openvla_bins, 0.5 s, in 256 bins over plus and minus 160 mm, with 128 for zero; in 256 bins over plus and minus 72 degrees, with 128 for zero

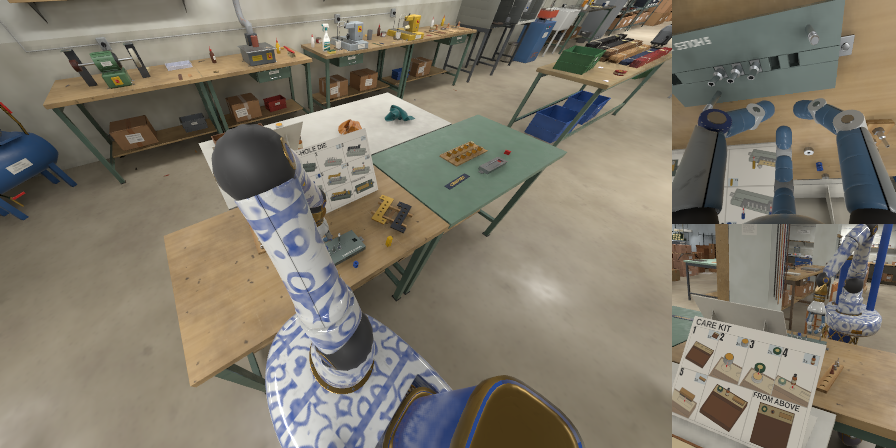R -74 62 818, -4 51 86, -99 -13 3, 23, tips 0 -20 146, 17 10 147, -17 10 146. Base. Camera 761, 0 -65 -76

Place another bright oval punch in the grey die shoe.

24 111 130 141 92 80 42 128 128 128 128 128 128 128 128 128 128 128 128
